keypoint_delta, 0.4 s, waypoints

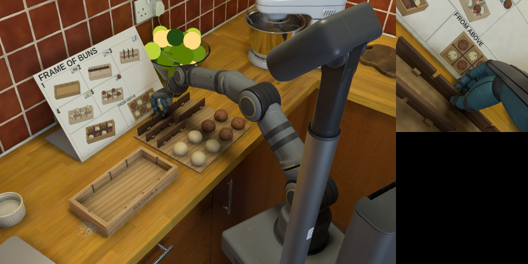R -127 889 1190, 0 100 0, -79 0 62, 7, tips 13 30 105, 20 50 105, 5 50 105. Base. Camera 927, 0 63 77, 100 0 0

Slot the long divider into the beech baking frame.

R500503500495499504506499496t500503500i500495500m500494500 B500500500
